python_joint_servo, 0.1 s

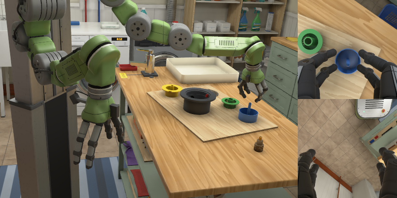R joints 26 -41 97 63 105 165 -11, 393 -362 219, 0 0 -100, 0 100 0, 126, tips 18 -74 147, 18 74 147, -18 74 147, -18 -74 147. L joints 26 38 29 25 138 94 -70, 632 511 125, 8 32 -94, 96 -29 -1, 44, tips 18 30 147, 18 -30 147, -18 -30 147, -18 30 147. Torso joints 825. Base. Camera 839 -1022 696, -40 83 -39, 89 45 5
right.servo_j([0.445, -0.713, 1.689, 1.100, 1.824, 2.873, -0.186])
right.gripper.move(0.126)
right.move_thumb(0.018, -0.074, 0.147)
right.move_index(0.018, 0.074, 0.147)
right.move_middle(-0.018, 0.074, 0.147)
right.move_ring(-0.018, -0.074, 0.147)
left.servo_j([0.451, 0.662, 0.498, 0.438, 2.402, 1.649, -1.222])
left.gripper.move(0.044)
left.move_thumb(0.018, 0.030, 0.147)
left.move_index(0.018, -0.030, 0.147)
left.move_middle(-0.018, -0.030, 0.147)
left.move_ring(-0.018, 0.030, 0.147)
torso.move(0.825)
base.move(0.000, 0.000, 0.000)

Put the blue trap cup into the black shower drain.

right.servo_j([0.446, -0.714, 1.690, 1.100, 1.824, 2.872, -0.187])
left.servo_j([0.456, 0.667, 0.438, 0.444, 2.460, 1.547, -1.233])
left.move_middle(-0.018, -0.030, 0.146)
